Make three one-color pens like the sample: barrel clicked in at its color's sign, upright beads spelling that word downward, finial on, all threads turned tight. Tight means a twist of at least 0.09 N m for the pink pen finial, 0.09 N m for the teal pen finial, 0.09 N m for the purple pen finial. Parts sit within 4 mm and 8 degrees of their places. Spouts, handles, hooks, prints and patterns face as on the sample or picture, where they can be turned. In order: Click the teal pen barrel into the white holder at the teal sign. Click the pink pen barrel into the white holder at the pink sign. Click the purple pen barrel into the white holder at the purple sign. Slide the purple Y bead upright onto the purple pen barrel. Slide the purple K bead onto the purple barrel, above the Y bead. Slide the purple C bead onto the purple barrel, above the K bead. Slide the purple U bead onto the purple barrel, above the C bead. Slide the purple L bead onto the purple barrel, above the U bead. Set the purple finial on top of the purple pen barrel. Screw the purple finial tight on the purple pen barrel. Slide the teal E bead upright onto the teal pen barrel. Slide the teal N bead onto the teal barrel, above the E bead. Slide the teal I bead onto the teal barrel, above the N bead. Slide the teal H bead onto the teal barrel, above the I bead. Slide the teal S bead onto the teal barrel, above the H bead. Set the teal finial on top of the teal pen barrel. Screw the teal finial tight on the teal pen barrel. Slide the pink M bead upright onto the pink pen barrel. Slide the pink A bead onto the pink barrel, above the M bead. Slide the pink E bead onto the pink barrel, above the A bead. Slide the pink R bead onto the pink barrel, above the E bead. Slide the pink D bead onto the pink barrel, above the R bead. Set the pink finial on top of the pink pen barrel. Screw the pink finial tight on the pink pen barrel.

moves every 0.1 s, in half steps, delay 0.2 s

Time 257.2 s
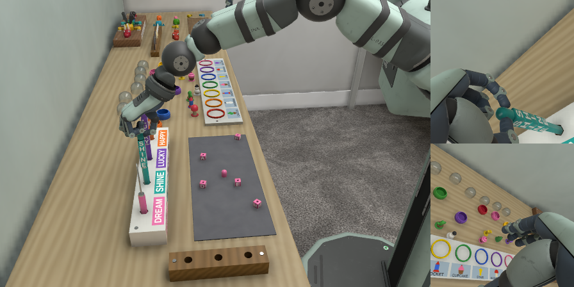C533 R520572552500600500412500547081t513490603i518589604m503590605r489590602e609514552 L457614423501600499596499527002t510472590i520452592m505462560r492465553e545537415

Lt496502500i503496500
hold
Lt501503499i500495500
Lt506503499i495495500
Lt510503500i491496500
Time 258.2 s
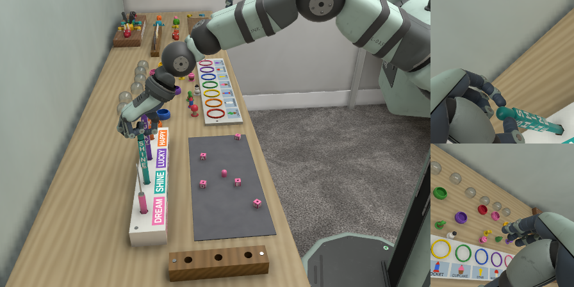C533 R520572552500600500412500547081t513490603i518589604m503590605r489590602e609514552 L457614423501600499596499527009t516476589i516446591m505462560r492465553e545537415

hold
Lt498495498
Lt497495498i502506497
Lt497494498i503506497
Lt496494498
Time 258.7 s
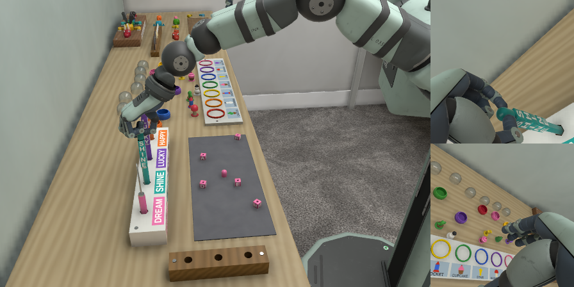C533 R520572552500600500412500547081t513490603i518589604m503590605r489590602e609514552 L457614423501600499596499527004t515473590i515450592m505462560r492465553e545536415

Lt497493498i503507497
Lt498493498
Lt499493498
Lt498499500i502501500
Lt496502500i503498500
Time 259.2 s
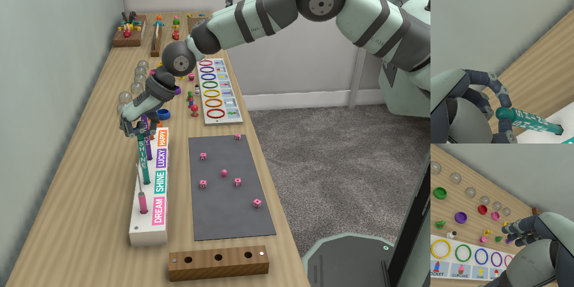C533 R520572552500600500412500547081t513490603i518589604m503590605r489590602e609514552 L457614423501600499596499527001t509471590i522453591m505462560r492465553e545537415

Lt496503500i503496500
Lt498503500i501495500
Lt504503500i497495500
Lt509503500i493496500
Lt511502500i491497500
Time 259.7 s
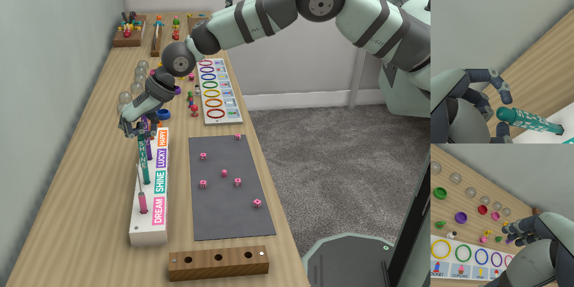C533 R520572552500600500412500547081t513490603i518589604m503590605r489590602e609514552 L457614423501600499596499527005t505474590i524449591m505462560r492465553e545537415

Lt507500500i493500500
Lt503497499i497504499
Lt501494499i500508499
Lt500493498i501509498
Lt499495499
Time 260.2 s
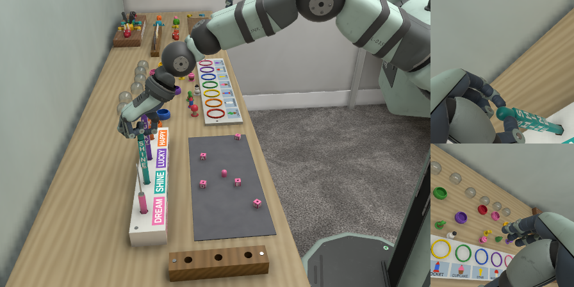C533 R520572552500600500412500547081t513490603i518589604m503590605r489590602e609514552 L457614423501600499596499527007t516475589i515448591m505462560r492465553e545537415

Lt498495499i501506498
Li502506497
Lt497494498i503506497
Lt497494497
Lt497493497i503507497
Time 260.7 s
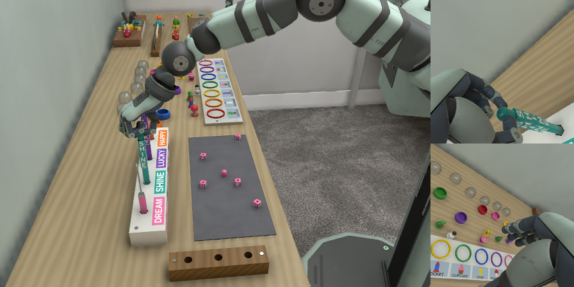C533 R520572552500600500412500547081t513490603i518589604m503590605r489590602e609514552 L457614423501600499596499527004t515473590i516450592m505462560r492465553e545536415

Lt498493498
Lt498493498i501507498
hold
Lt497500500i503499500
Lt496502500i503496500
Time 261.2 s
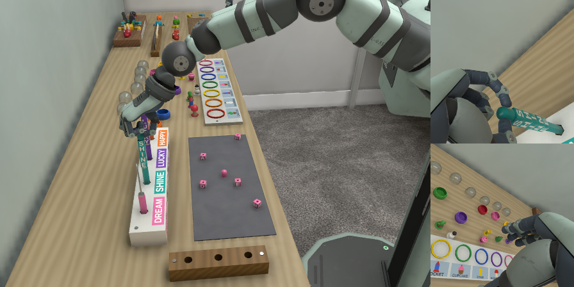C533 R520572552500600500412500547081t513490603i518589604m503590605r489590602e609514552 L457614423501600499596499527001t508471590i522453592m505462560r492465553e545537415

Lt498503500
Lt502503500i499495500
Lt507503500i494496500
Lt510503500i491497500
Lt508501500i492499500
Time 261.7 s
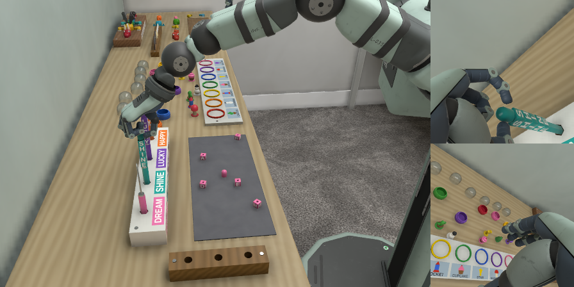C533 R520572552500600500412500547081t513490603i518589604m503590605r489590602e609514552 L457614423501600499596499527006t507474590i524449592m505462560r492465553e545537415

Lt505499499i496503499
Lt502495499i499506499
Lt501493498i501508498
Lt499494499i501507498
Lt498495499
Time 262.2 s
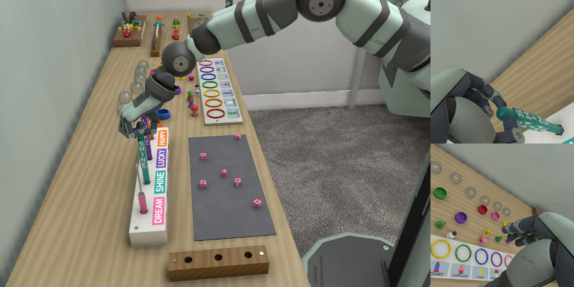C533 R520572552500600500412500547081t513490603i518589604m503590605r489590602e609514552 L457614423501600499596499527005t516474589i515450591m505462560r492465553e545537415

hold
Lt497494498i502506497
Lt497494498i503506497
Lt497494498
Lt498493498i503507498
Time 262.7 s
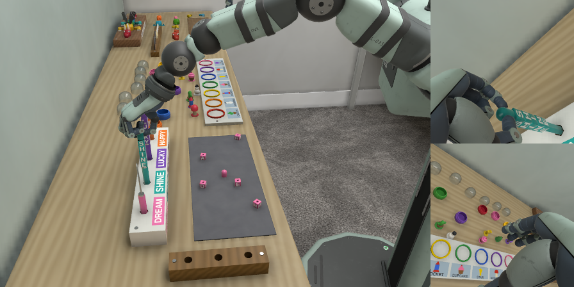C533 R520572552500600500412500547081t513490603i518589604m503590605r489590602e609514552 L457614423501600499596499527004t514473590i516450592m505462560r492465553e545537415

Lt498493498
Li501507498
Lt497499500i502500500
Lt496502500i503497500
Li503496500
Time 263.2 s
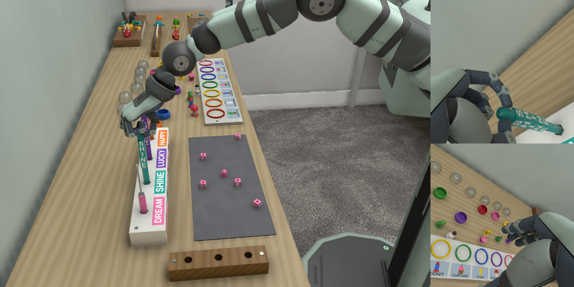C533 R520572552500600500412500547081t513490603i518589604m503590605r489590602e609514552 L457614423501600499596499527000t508471590i522454592m505462560r492465553e545536415

Lt500503500i501495500
Lt505503500i496495500
Lt509503500i491496500
Lt510502500i491497500
Lt506500499i494501499
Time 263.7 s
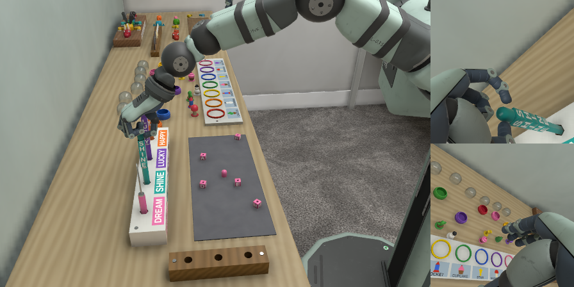C533 R520572552500600500412500547081t513490603i518589604m503590605r489590602e609514552 L457614423501600499596499527007t508475590i522447592m505462560r492465553e545537415

Lt503497499i498505499
Lt501494498i501509498
Lt499493498i501508498
hold
Lt498495499i501505498
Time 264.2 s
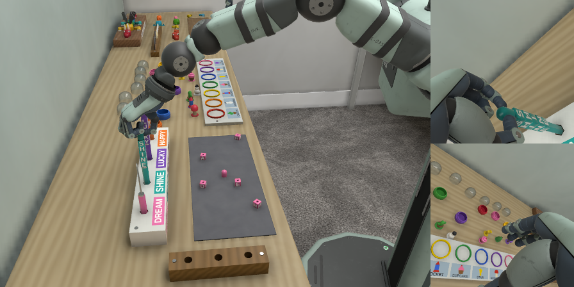C533 R520572552500600500412500547081t513490603i518589604m503590605r489590602e609514552 L457614423501600499596499527004t516473589i516450591m505462560r492465553e545537415

Li502506498
Lt497494498i503506497
Lt497494498
Lt497493498i502506497
Lt498493498i502507498
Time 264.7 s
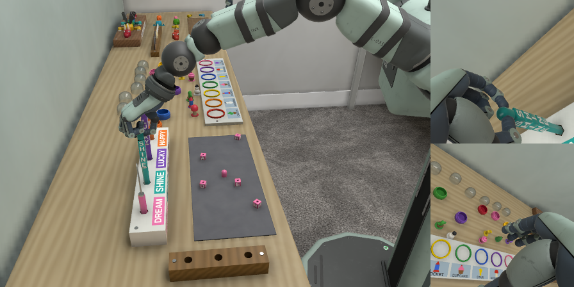C533 R520572552500600500412500547081t513490603i518589604m503590605r489590602e609514552 L457614423501600499596499527003t513473590i518451592m505462560r492465553e545537415

hold
Lt497499500i502502500
Lt496501500i502498500
Lt496502500i503496500
Lt498502500i502496500
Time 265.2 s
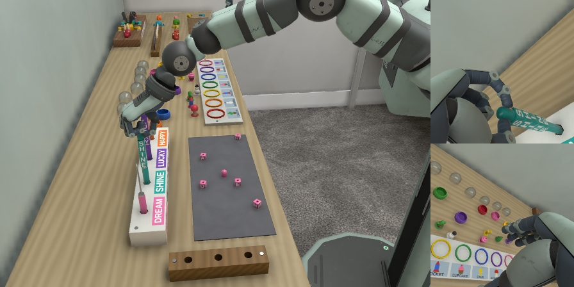C533 R520572552500600500412500547081t513490603i518589604m503590605r489590602e609514552 L457614423501600499596499527001t508471590i523454592m505462560r492465553e545536415

Lt503503500i498495500
Lt508503500i493495500
Lt511503500i491496500
Lt508501499i493499499
Lt504498499i496504499
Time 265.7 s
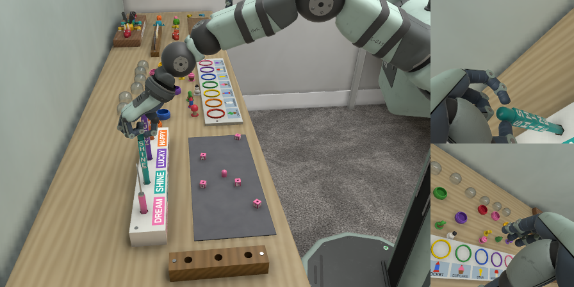C533 R520572552500600500412500547081t513490603i518589604m503590605r489590602e609514552 L457614423501600499596499527008t510475590i520447592m505462560r492465553e545537415

Lt501495499i499508499
Lt500493499i501509499
Lt499494499i501507498
hold
Lt498495498i502505497
Lt497495498
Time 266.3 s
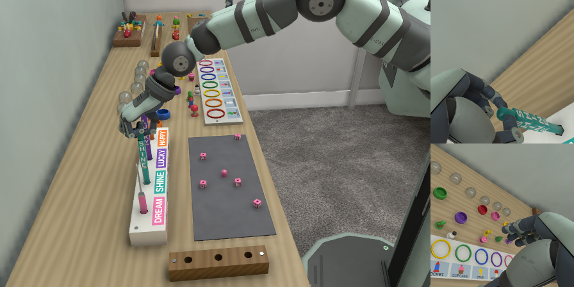C533 R520572552500600500412500547081t513490603i518589604m503590605r489590602e609514552 L457614423501600499596499527004t516473590i515451592m505462560r492465553e545536415

Lt497494498i503506497
Lt497494498i503506497
Lt497493498i502507498
Lt498493498i501507498
Lt499493498
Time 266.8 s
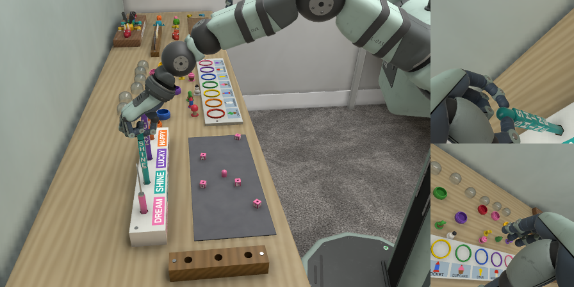C533 R520572552500600500412500547081t513490603i518589604m503590605r489590602e609514552 L457614423501600499596499527003t512472590i519451592m505462560r492465553e545537415

Lt497500500i502500500
Lt496502500i503496500
Lt497503500
Lt501503500i500495500
Lt506503500i495495500
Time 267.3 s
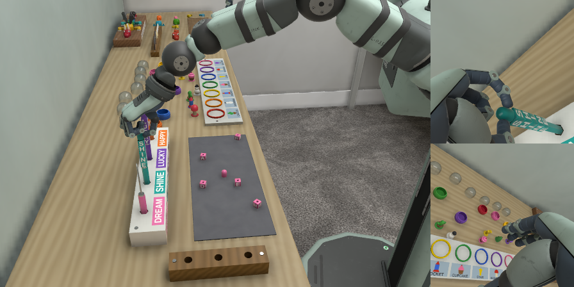C533 R520572552500600500412500547081t513490603i518589604m503590605r489590602e609514552 L457614423501600499596499527001t506472590i523453592m505462560r492465553e545537415

Lt510503500i491496500
Lt509502500
Lt506499499i495502499
Lt502496499i499506498
Lt501493499i501509498
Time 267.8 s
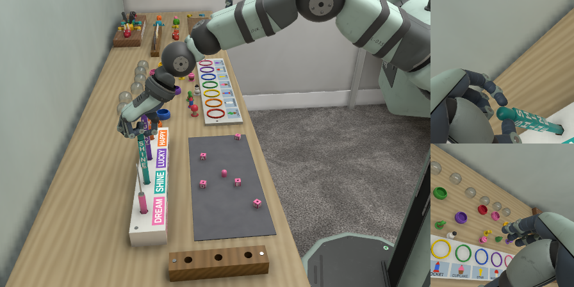C533 R520572552500600500412500547081t513490603i518589604m503590605r489590602e609514552 L457614423501600499596499527009t514476590i517446592m505462560r492465553e545537415

Lt499494499
hold
Lt498495498
Lt498495498i502506497
Lt497494498
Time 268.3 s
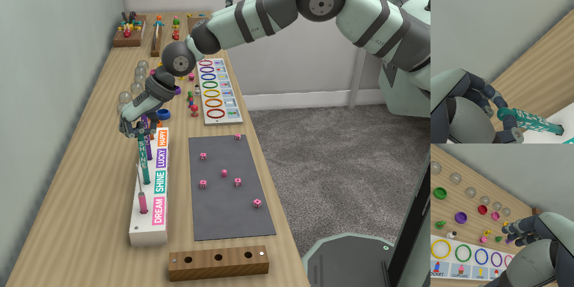C533 R520572552500600500412500547081t513490603i518589604m503590605r489590602e609514552 L457614423501600499596499527004t515473590i516450592m505462560r492465553e545536415

Lt497494498i503506497
Lt497493498i502507497
Lt498493498
Lt499493498i500507498
Lt497499500i502501500
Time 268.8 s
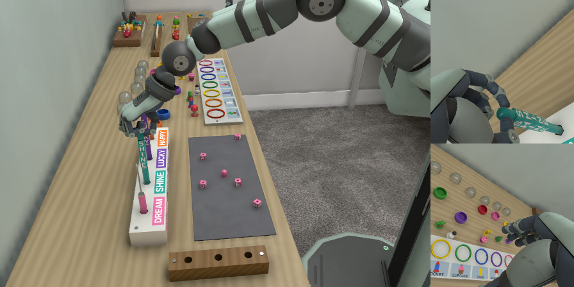C533 R520572552500600500412500547081t513490603i518589604m503590605r489590602e609514552 L457614423501600499596499527002t511472590i520452592m505462560r492465553e545537415

Lt496502500i503498500
Lt496503500i503496500
Lt499503500i501495500
Lt504503500i497495500
Lt509503500i493496500
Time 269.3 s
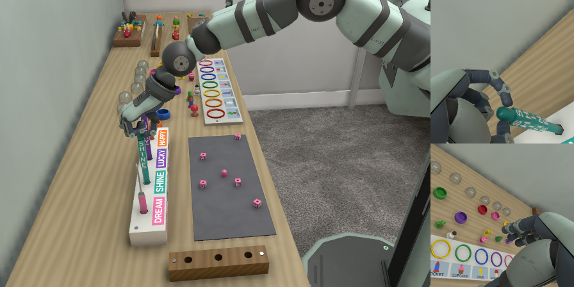C533 R520572552500600500412500547081t513490603i518589604m503590605r489590602e609514552 L457614423501600499596499527003t506473590i524452591m505462560r492465553e545537415

Lt510502500i491497500
Lt507500500i494500500
Lt503497499i497504499
Lt501494498i500508498
Lt500493498i501508498
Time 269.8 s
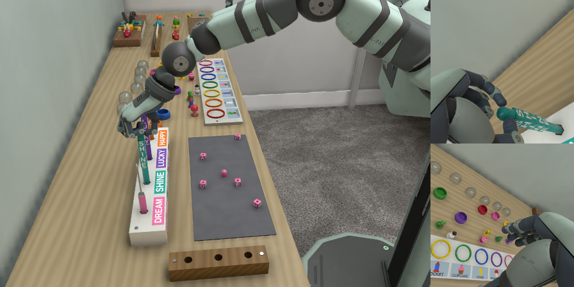C533 R520572552500600500412500547081t513490603i518589604m503590605r489590602e609514552 L457614423501600499596499527009t515476590i516446592m505462560r492465553e545537415

Lt499494499
Li501506498
Lt498494498i502506498
Lt497494498
Lt496494497i503507497
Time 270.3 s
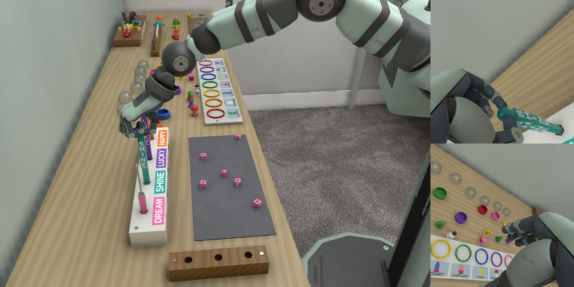C533 R520572552500600500412500547081t513490603i518589604m503590605r489590602e609514552 L457614423501600499596499527004t515473590i515450592m505462560r492465553e545536415

Lt497493497i503507497
Lt497493497
Lt499493498i501507498
Lt500493498i499506498
Lt497500500i502499500
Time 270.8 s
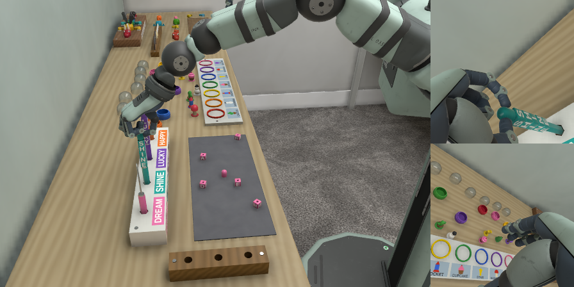C533 R520572552500600500412500547081t513490603i518589604m503590605r489590602e609514552 L457614423501600499596499527002t510472590i521452592m505462560r492465553e545537415

Lt496502500i503496500
Lt498503500
Lt502503500i499495500
Lt507503500i494495500
Lt510503500i491496500
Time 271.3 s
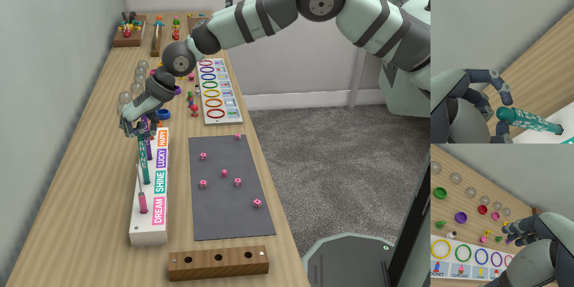C533 R520572552500600500412500547081t513490603i518589604m503590605r489590602e609514552 L457614423501600499596499527003t505473590i525451592m505462560r492465553e545537415

Lt508502500i492499500
Lt505499499i496503499
Lt502495499i499507499
Lt501493498i501509498
Lt499494499
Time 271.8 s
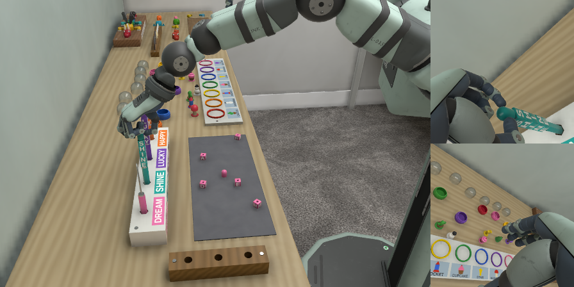C533 R520572552500600500412500547081t513490603i518589604m503590605r489590602e609514552 L457614423501600499596499527008t515476590i515447591m505462560r492465553e545537415

hold
Lt498494498
Lt497494498i502506497
Li503506497
Lt497494498i503507497
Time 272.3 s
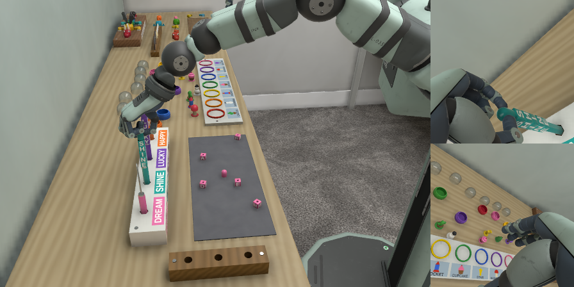C533 R520572552500600500412500547081t513490603i518589604m503590605r489590602e609514552 L457614423501600499596499527004t515473590i515450592m505462560r492465553e545536415

Lt498493498i503507497
Lt498493498
hold
L502500498t497499500i501500500
Lt496502500i503497500
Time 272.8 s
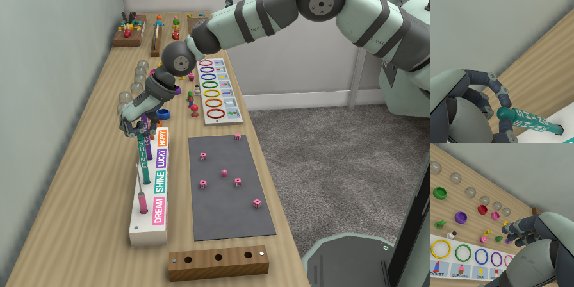C533 R520572552500600500412500547081t513490603i518589604m503590605r489590602e609514552 L457614423501600499596499527001t509472590i522453591m505462560r492465553e545537415

Lt496503500i503496501
Lt500503500i501495500
Lt506503500i496495500
Lt510503500i492496500
Lt510502500i491498500
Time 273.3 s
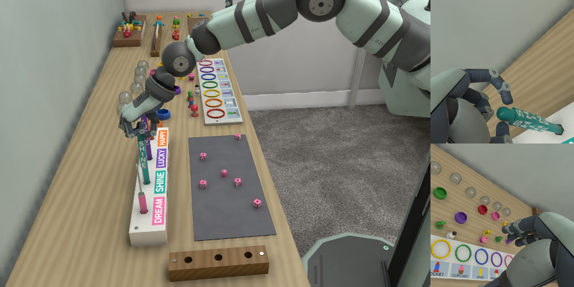C533 R520572552500600500412500547081t513490603i518589604m503590605r489590602e609514552 L457614423501600499596499527004t505473590i525450592m505462560r492465553e545537415

Lt506500500i494501500
Lt503497499i498505499
Lt500494498i500508498
Lt499493498i501508498
hold
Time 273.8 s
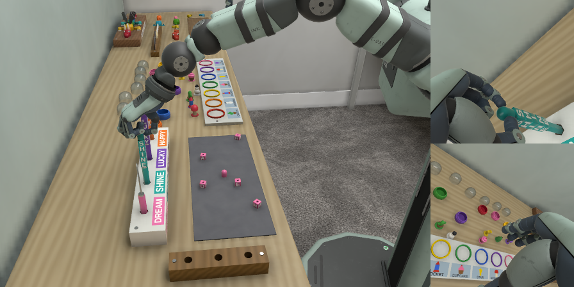C533 R520572552500600500412500547081t513490603i518589604m503590605r489590602e609514552 L457614423501600499596499527007t516475590i515448591m505462560r492465553e545536415

Lt498495499
Li502506498
Lt497494498i503506497
Lt496494498
Lt497493498i503507498
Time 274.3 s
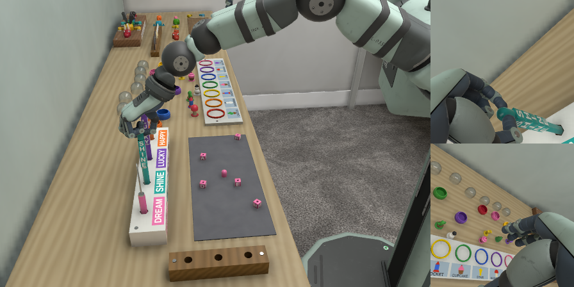C533 R520572552500600500412500547081t513490603i518589604m503590605r489590602e609514552 L457614423501600499596499527004t515473590i516450592m505462560r492465553e545536415

Lt498493498
Lt499493498
Lt500494498
Lt499497499i500502498
Lt497501499i503498499
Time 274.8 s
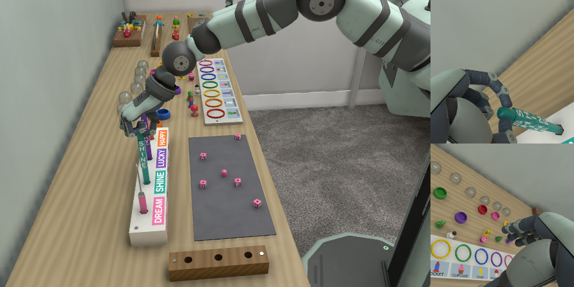C533 R520572552500600500412500547081t513490603i518589604m503590605r489590602e609514552 L457614423501600499596499527001t509471590i522453592m505462560r492465553e545536415

Lt496503500i503496500
Lt499503500i502495500
Lt503503500i497495500
Lt508503500i494496500
Lt509503500i492497500
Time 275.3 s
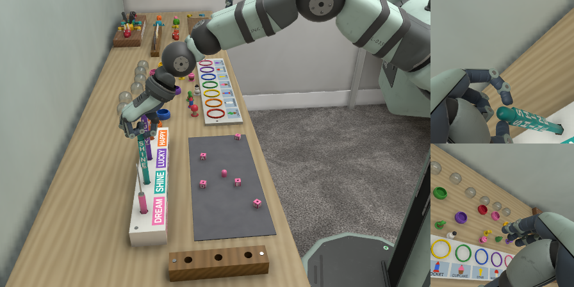C533 R520572552500600500412500547081t513490603i518589604m503590605r489590602e609514552 L457614423502600499596499527004t505473590i525450592m505462560r492465553e545537415

Lt499500500i501500500
Lt501501500i498498500m500501502r500500501
Lt501501501i497498500m500501503r500501502
Lr500501502
L502500498
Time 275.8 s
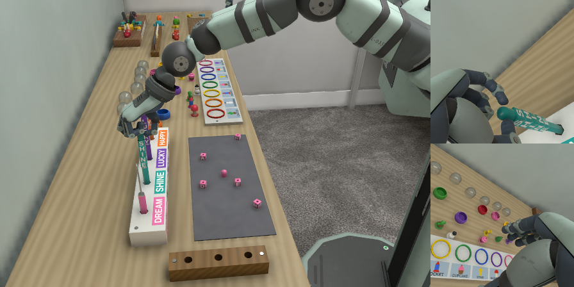C533 R520572552500600500412500547081t513490603i518589604m503590605r489590602e609514552 L457614423501600499596499527008t511475590i520446592m505463560r492465553e545536415

L504504498t501501500i498500500
hold
L502502498
L502500498
hold
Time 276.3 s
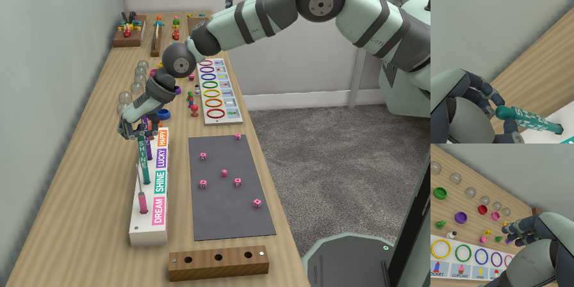C533 R520572552500600500412500547081t513490603i518589604m503590605r489590602e609514552 L457615423501600499596499527010t514477590i514444592m505463563r492466555e545537415

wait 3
L504498498
hold
L502498498
hold
hold
Lt500498500i500502500
Lt500495500i500505500
